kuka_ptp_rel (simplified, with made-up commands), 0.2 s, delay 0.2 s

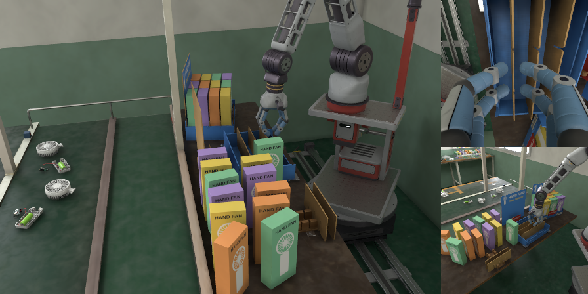R joints 21 21 129 -3 27 31, 693 -161 140, 6 -5 -100, 65 -76 7, 16, tips 18 -16 147, 18 15 146, -18 16 146, -18 -16 147. Torso joints 381. Base. Camera 1988 413 834, -75 -46 -47, -50 86 -4

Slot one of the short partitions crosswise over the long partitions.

PTP_REL {A1 -6.45, A2 -0.11, A3 -3.07, A4 -4.53, A5 2.01, A6 10.38}
GRIP(15.0)
